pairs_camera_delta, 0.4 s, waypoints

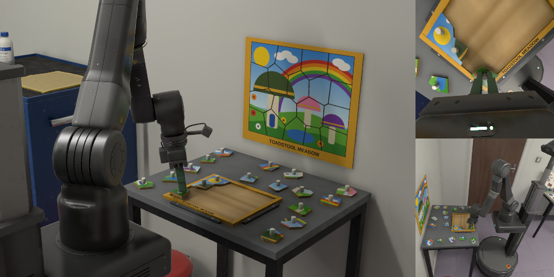R -69 126 1543, 13 93 33, 9 32 -94, 10. Base. Camera 1454, 1 -95 -32

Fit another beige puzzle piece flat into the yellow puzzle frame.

position x=-3 y=+6 z=+2 rotation rx=-0.1 ry=+0.0 rz=+0.0 grip=-10 | base forward=+0 left=+0 turn_left=+0.0
